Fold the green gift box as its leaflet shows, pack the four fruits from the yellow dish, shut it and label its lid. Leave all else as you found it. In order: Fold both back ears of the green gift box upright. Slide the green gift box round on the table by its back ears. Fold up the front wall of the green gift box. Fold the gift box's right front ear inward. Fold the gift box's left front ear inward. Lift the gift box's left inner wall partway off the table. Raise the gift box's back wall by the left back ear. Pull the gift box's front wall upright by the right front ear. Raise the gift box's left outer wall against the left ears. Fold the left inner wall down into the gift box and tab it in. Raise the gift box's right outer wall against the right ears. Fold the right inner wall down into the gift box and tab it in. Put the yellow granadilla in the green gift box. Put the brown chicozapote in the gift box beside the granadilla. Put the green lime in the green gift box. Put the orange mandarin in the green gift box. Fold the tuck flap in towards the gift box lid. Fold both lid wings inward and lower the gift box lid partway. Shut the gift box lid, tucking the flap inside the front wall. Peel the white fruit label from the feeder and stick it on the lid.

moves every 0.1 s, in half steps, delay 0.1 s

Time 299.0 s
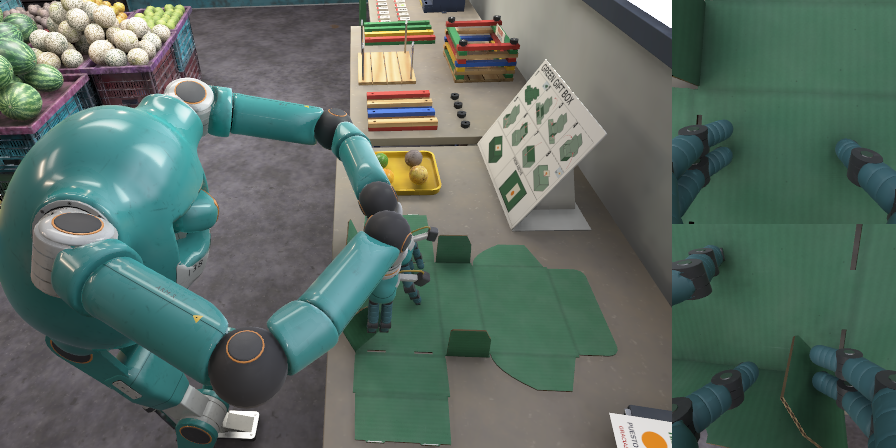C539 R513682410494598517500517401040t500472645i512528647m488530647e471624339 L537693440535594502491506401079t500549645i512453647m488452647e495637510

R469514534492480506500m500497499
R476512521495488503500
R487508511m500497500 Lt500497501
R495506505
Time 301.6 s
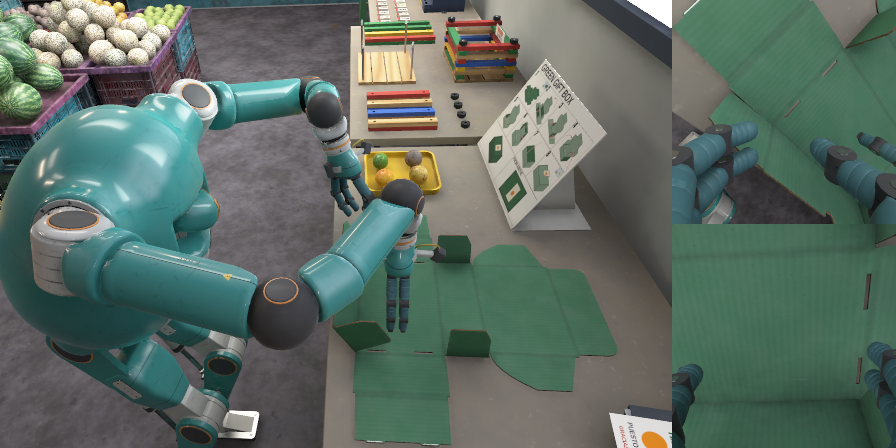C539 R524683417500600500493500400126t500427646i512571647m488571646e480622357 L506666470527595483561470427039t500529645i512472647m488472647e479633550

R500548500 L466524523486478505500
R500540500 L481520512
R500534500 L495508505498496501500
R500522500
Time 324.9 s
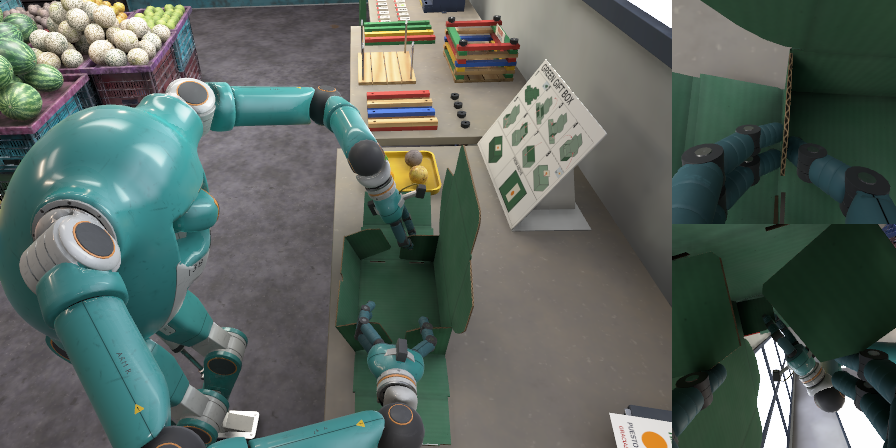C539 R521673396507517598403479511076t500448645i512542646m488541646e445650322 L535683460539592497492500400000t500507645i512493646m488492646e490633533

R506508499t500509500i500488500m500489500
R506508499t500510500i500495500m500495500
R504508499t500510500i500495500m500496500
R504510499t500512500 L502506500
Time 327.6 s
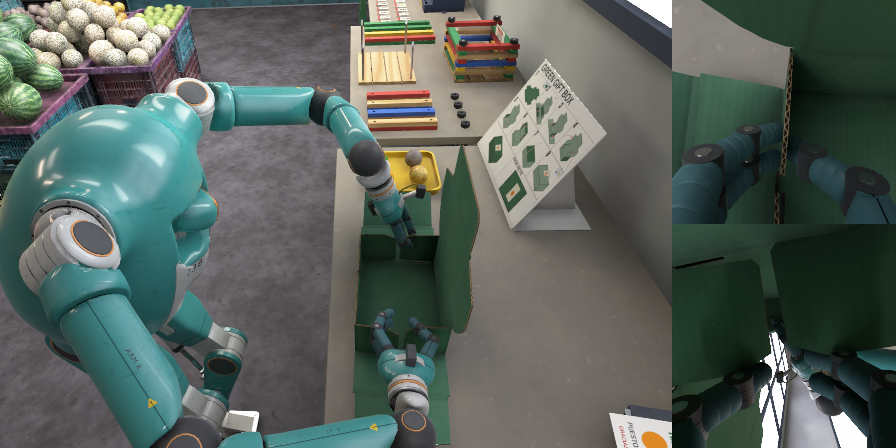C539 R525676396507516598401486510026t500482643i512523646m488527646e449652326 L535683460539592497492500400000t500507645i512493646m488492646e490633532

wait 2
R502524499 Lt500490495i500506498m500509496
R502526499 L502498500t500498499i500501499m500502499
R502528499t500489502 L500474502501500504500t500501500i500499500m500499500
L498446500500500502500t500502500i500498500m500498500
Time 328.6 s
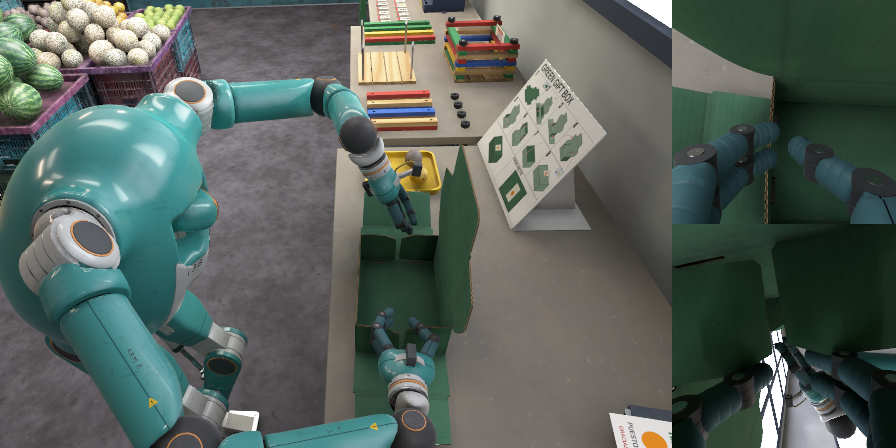C539 R525676396507516598401486509026t500483642i512524646m488528647e449652326 L533666456545589493490498401009t500514646i512487647m488486647e491627532

L501422436490504475500t500525500i500475500m500475500
L505430427491504477500t500527500i500473500m500473500
L512446414492504484500t500527500i500472500m500472500
L520460406495504488500t500521499i500478499m500479499
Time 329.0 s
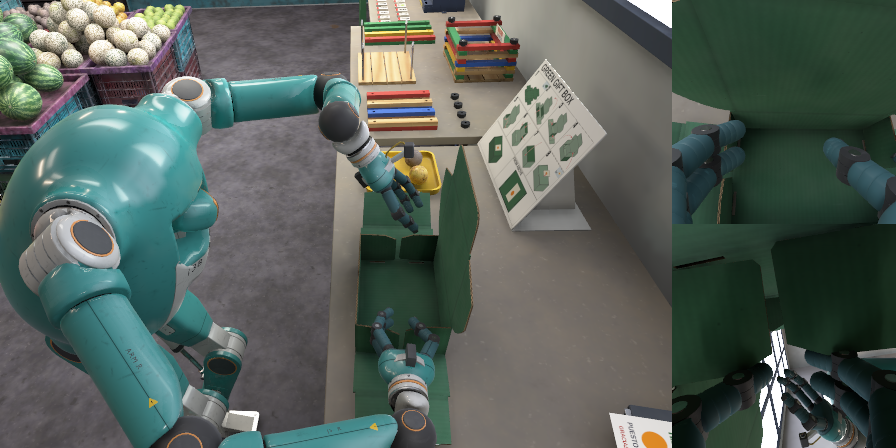C539 R525676396507516598401486509026t500483642i512524646m488528647e449652326 L534649441559580485486492401069t500544646i512458647m488457647e495621523

L524468401496502491500t500512499i500487499
L528470406496502491500
L545482433496502493500t500502500
L563494459
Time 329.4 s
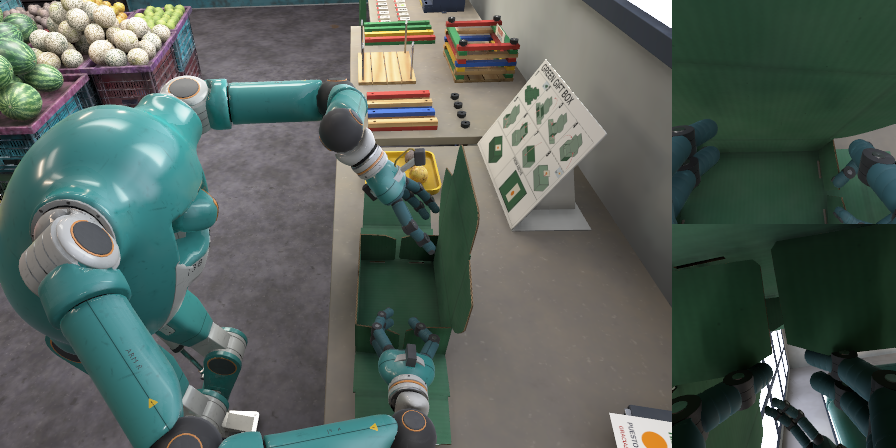C539 R525676396507516598401486509026t500483642i512524646m488528647e449652326 L539642421564575482484490402101t500560645i512441646m488441646e498617505

L576504481
L580510490
L576516493
L562518500
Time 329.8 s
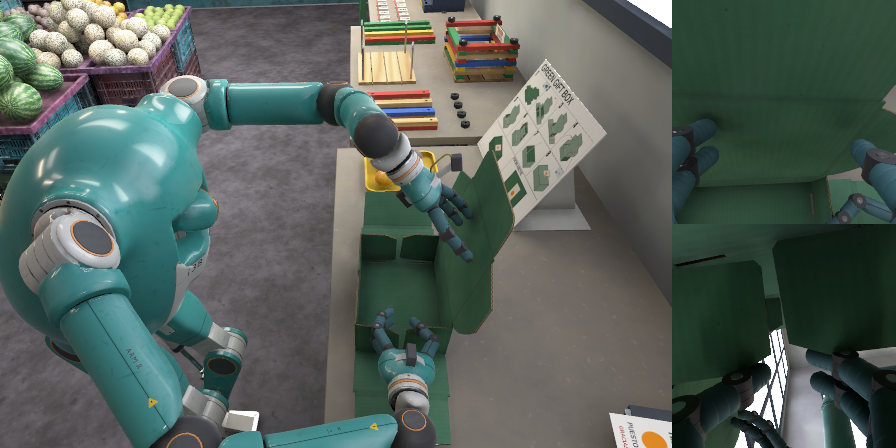C539 R525675396507516598401487510028t500481643i512525646m488528647e449652326 L554642417565574481484490402102t500561645i512441646m488441646e498616498

L515510532496502507500
L466500566494504515500
L441494583493504519500
L435496585493504521500
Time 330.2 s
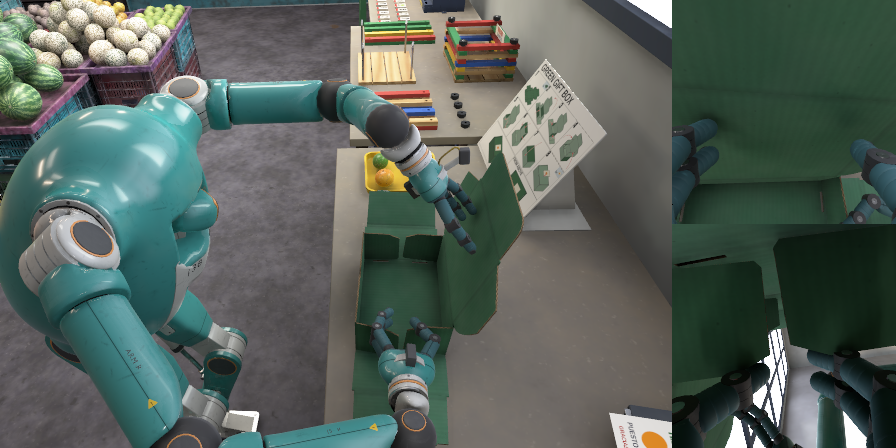C539 R525675396507516598401487509029t500481643i512526646m488528647e449652326 L553643425559578478483486402102t500561645i512441646m488441646e498617504

L437498584493504521500
L443500583495504521500
L459506587494504527500
L474512591492506535500
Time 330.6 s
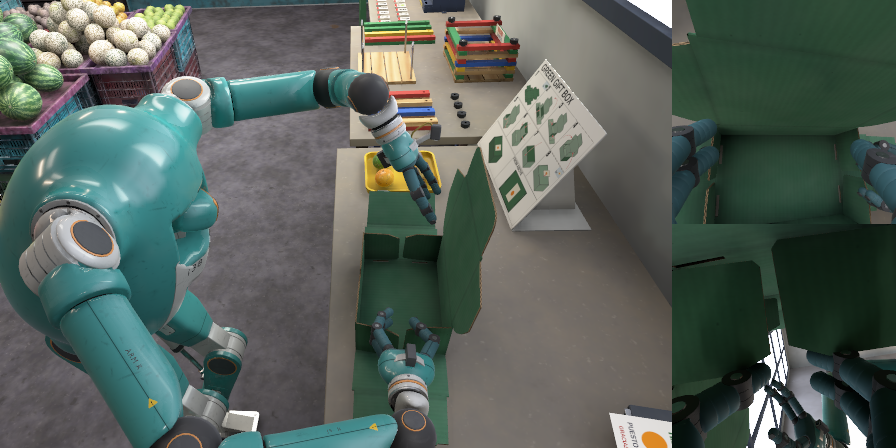C539 R525676396507516598401487509028t500482643i512525646m488528647e449652326 L540642443546584473483478404102t500561645i512441646m488441646e495618524

L484518593489508537500
L488520594489506537500
L491522590489506537500
L493522591489506537500
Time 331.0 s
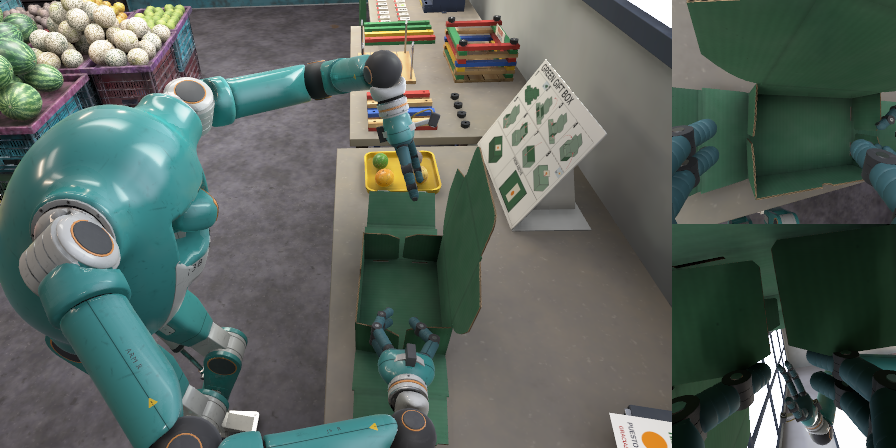C539 R525676396507516598401487509028t500482643i512525646m488528647e449652326 L535646463522591464487466407102t500561645i512441646m488441646e487620541

L495526589489506537500
L497530583488506534500
L500542578478506524500
L504552569469502509500
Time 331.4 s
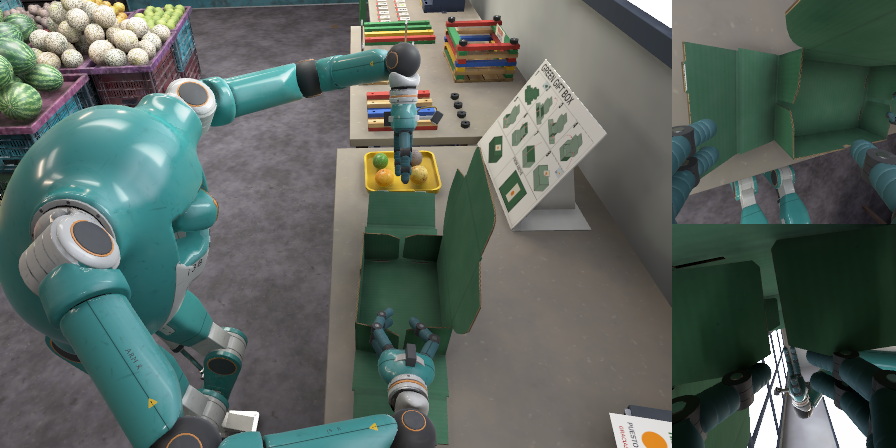C539 R525676396507516598401486509028t500482643i512525646m488528647e449652326 L533651482498589454493454411102t500561645i512441646m488441646e480623551

L506562563464500504500
L507560555467500502500
L506540534479500501500
hold
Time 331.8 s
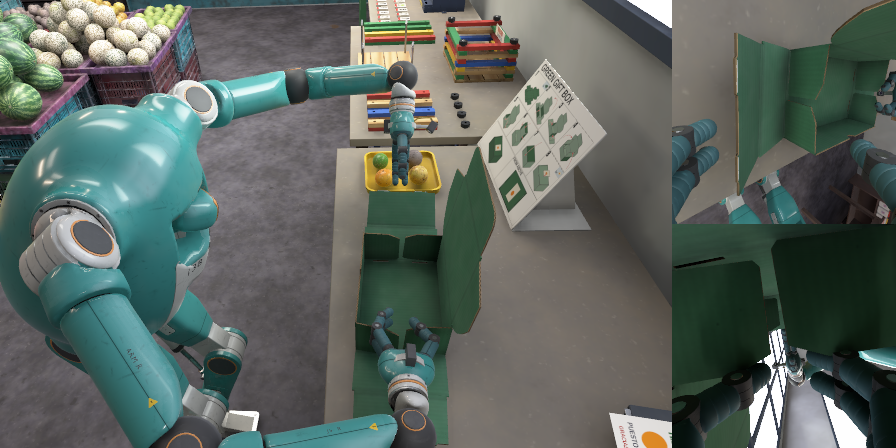C539 R525676396507516598401486509027t500482642i512525646m488528647e449652326 L534663494496575434494434425102t500561645i512441646m488441646e470632560

hold
hold
hold
hold
hold
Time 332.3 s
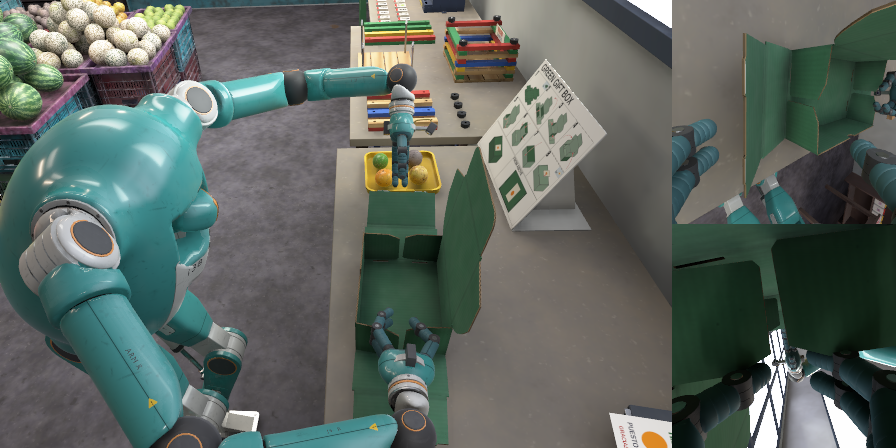C539 R525676396507516598401486509027t500482643i512525646m488528647e449652326 L534663495496574433494433426102t500561645i512441646m488441646e469633561

L505504497
hold
L504502499500500502500
hold
hold
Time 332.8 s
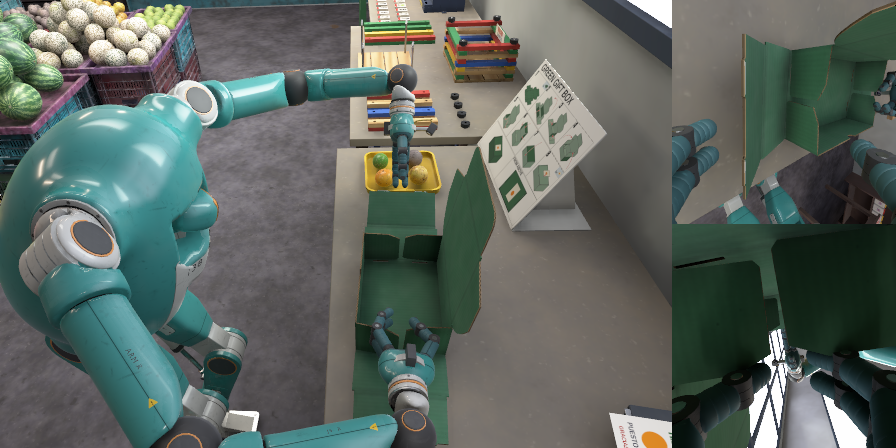C539 R525676396507516598401486509027t500482643i512525646m488528647e449652326 L534663494495574433494433426102t500561645i512441646m488441646e469633561

L511532472485504503500
L517556446470506503500
L514558442462504503500
L506538450462500503500
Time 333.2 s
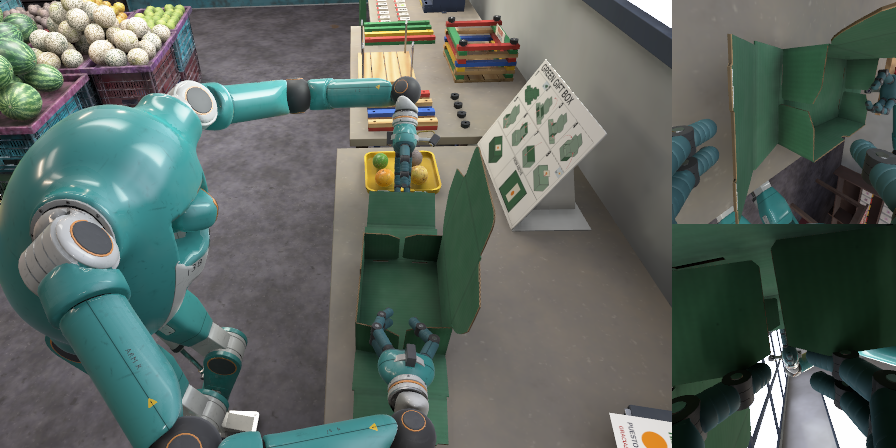C539 R525676396507516598401486509027t500482642i512525646m488528647e449652326 L535669488492566426494425434102t500561645i512441646m488441646e470640557

L499526452462500503500
L497514452462500503500
L498494456464500504500
L499476461464500504500
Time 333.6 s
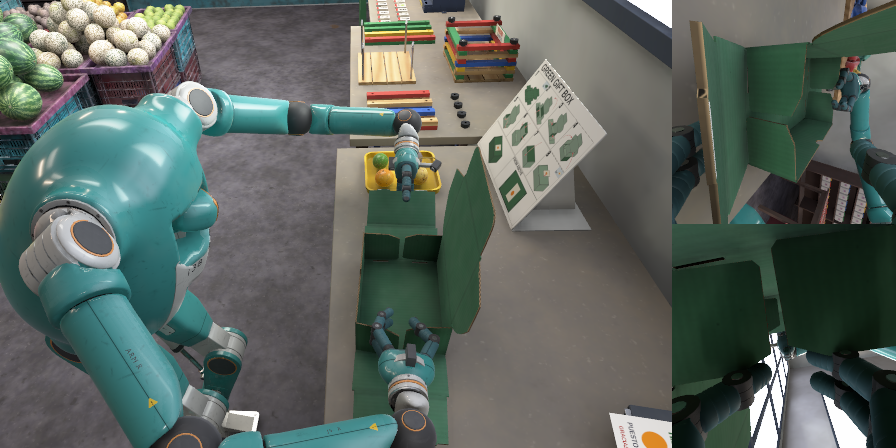C539 R525676396507516598401486509027t500482642i512525646m488528647e449652326 L535674478491543410495410458103t500561645i512441646m488441646e469652552

L501468463464500504500
L499474461468500505500
L498478456479500503500
L498482456489500502500
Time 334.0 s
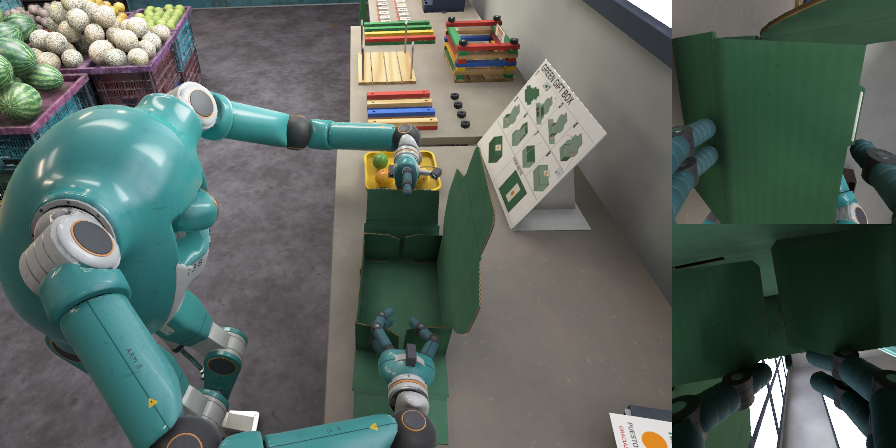C539 R525676396507516598401486509027t500482642i512525646m488528647e449652326 L534668469490519402498402481103t500561645i512440646m488440646e468660547

L501490471i500501501
Lm500501501
L503502497
hold
